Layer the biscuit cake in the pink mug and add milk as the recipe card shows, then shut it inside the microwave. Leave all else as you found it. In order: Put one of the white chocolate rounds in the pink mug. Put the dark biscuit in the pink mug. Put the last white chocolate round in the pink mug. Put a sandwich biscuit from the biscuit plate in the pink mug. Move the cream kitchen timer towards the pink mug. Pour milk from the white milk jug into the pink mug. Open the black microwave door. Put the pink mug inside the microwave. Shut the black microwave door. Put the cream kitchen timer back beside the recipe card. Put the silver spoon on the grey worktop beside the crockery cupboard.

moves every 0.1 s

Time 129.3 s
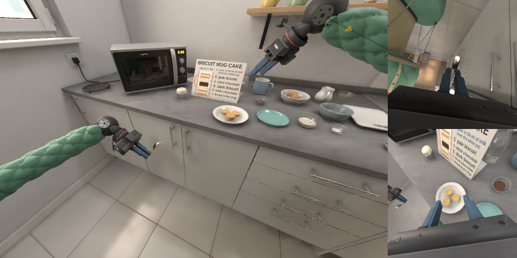C538 R563535388460581543582511556052e679542295 L449612347578555471535500594010e320602273 E499538

R462475515502493507500 L501442513494497488500
R461475515502492507500e479494533 L502441515494497488500
R461475516503492508495 L502440516494497487500
R461474516503492508500 L502440518493496486500
R462475515502492508500 L503441519493496486500
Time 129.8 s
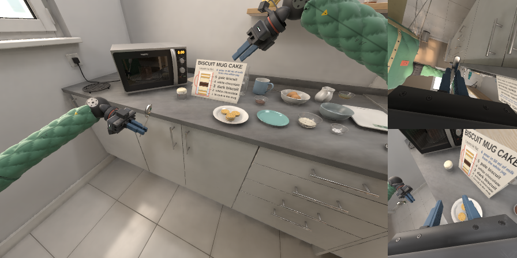C538 R545525396445574540573518566047e669539311 L450585354589536471530503595010e322601279 E499538

R462475515502492508500 L504442521493496486500e515511524
R462475516502492508496 L505443522493496486500
R462474516502492508500e471497531 L506442524493496485500
R463474515502492508497 L507444525493496484500
R464475514502492508500 L508446527492495484500
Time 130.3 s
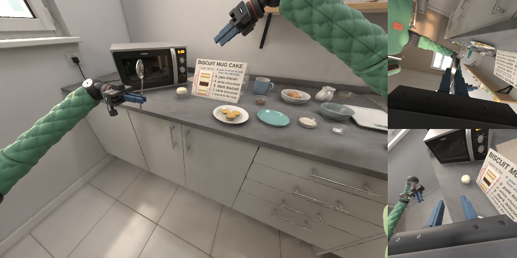C538 R523510405429563531558526578040e656536326 L453552367597506475525509596010e329604291 E499538

R463475514502493508500 L509447530492495484500
R463475514502493508500 L511450532492495483500
R463475515503492508496 L512452534492495483500e533517534
R463475515503492508500 L513456536491495483500
R464475514502493508497 L515461536491495483500
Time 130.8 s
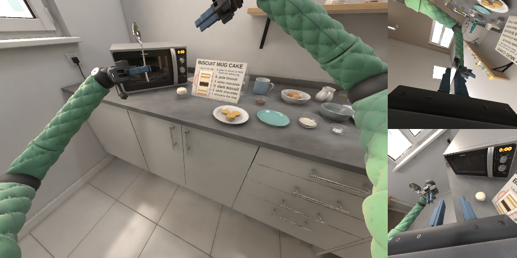C538 R505500413419553524544529585036e639536340 L458531383596478483521517596010e342610306 E499538

R463479513502492508500 L516465535492495483500
R462483512502492508500 L517468536492495483500
R464491510502493508500 L518474538491495483500
R469497507502494507500 L520478539491495483500e548523528
R474504504502495506500 L522482539491495484500e553525527
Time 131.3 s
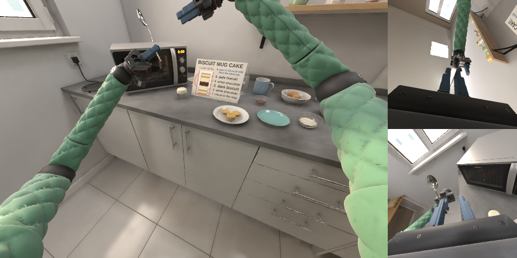C538 R487494419410542514528531591033e622539350 L466516402586449495520525595010e362617320 E499538

R477508502501496505500 L523486538492495484500
R479511500501496504500 L521491533493495485500
R481512500501496504500 L518495527494496488500
R489507499 L511498515496497493500
hold
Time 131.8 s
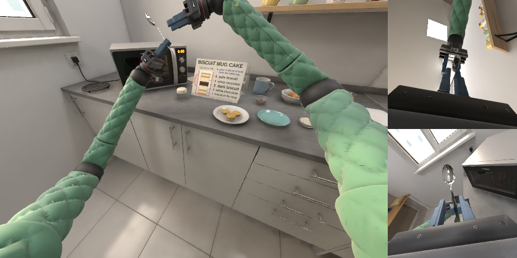C538 R476499420407535508520532593033e614546354 L474512417572431507521531593010e383627328 E499538

hold
R500497498 L501498498
hold
hold
R501500500
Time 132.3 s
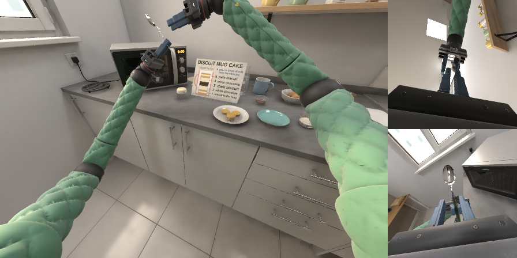C538 R476499420407535508520532593033e614546354 L474512417572431508520532593010e383627329 E499538

R502500499
R502499499
hold
hold
R492501500500500501500
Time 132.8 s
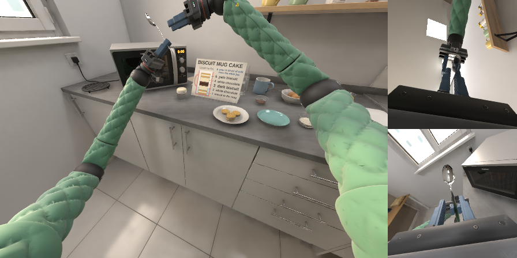C538 R476499421407535508520532593033e615547354 L475512417572431508520532593010e383627329 E499538

R484504501501501502500
R480506501501501503500
R482505500
R485504500
R487503500500500501500
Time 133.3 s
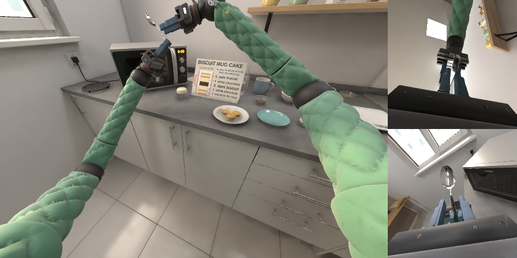C538 R468502422406532509520531593033e610549356 L475512417572431508520532593010e384627329 E499538

R488503500
R489503499
R493501499
hold
hold
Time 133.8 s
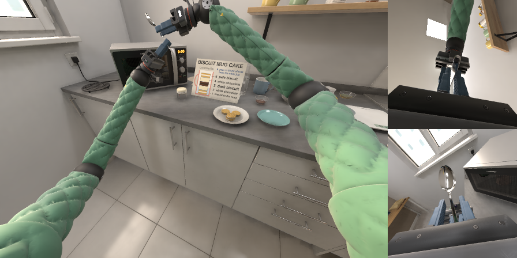C538 R463504422406532509520532593033e607549358 L475512417572431508520532593010e384627329 E499538

R502498498500500500467
hold
R501498499
hold
hold
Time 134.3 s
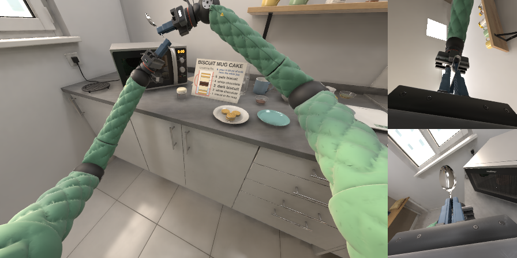C538 R463504422406532509520532593006e607549358 L475512417572431508520532593010e384627329 E499538

hold
hold
hold
L501498498500500500526
hold
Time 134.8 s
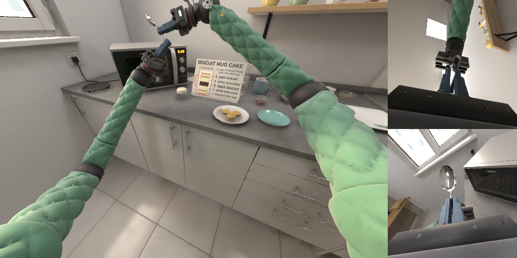C538 R463504422406532509520532593005e607549358 L475512417572431508520532593010e383627329 E499538

R501498499501500500500
hold
hold
hold
hold
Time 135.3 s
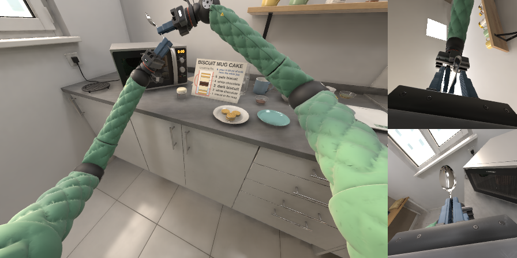C538 R463504422406532509520531593005e607549358 L475512417572431508520532593036e383627329 E499538

hold
hold
hold
L496503498
L487511497
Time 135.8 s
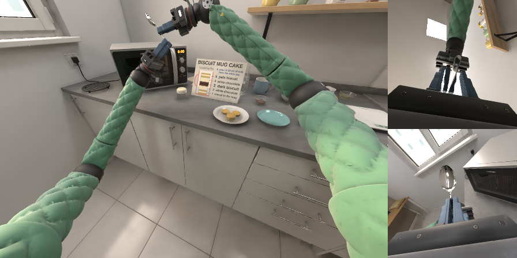C538 R463504422406532509520531593005e606549358 L473513417572431508520532593036e383627328 E499538

L478515494500500500503
L471514489
L465509482500501500509e482511479
L460502475e477509476
L456497470501500500506e472506473
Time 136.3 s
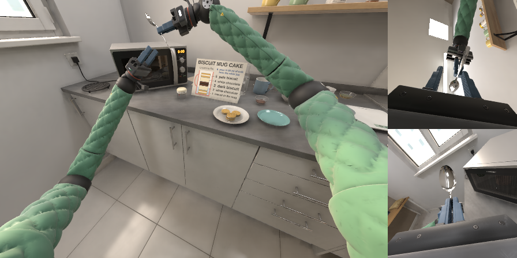C538 R463504422406532509520531593006e607549358 L456518409572431508520532592051e373632317 E499538

L454496467e469505470
R503504495500500498500 L455496468500500500506e472504470
R507516490501500494500 L455496469e473504469
R511528484501500490500e514499495 L457497468500500500503e475504468
R514537479501500486500 L459498466
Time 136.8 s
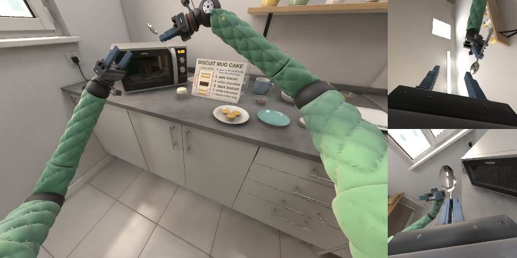C538 R466513418409541510523528593006e611548356 L432517393572431509520533592060e356634300 E499538

R516544475502499484500 L464500467
R515545473502499483500 L473501472
R516549475502499482500 L483501481
R516548477502499482500 L493499492
R514551480502499482500
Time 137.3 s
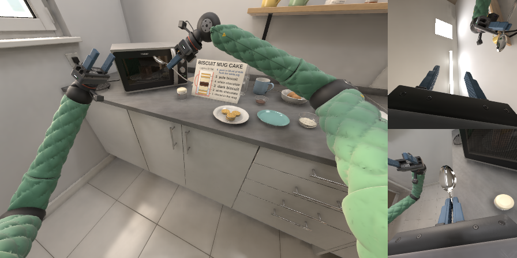C538 R473535407424564511528518594006e621546352 L421518384572431509520532593060e347635288 E499538

R511550484501500482500 L502499499
R508552489502500482500e495495502
R504551493502499483500e491496504
R502551496502499484500
R502551499502500484500
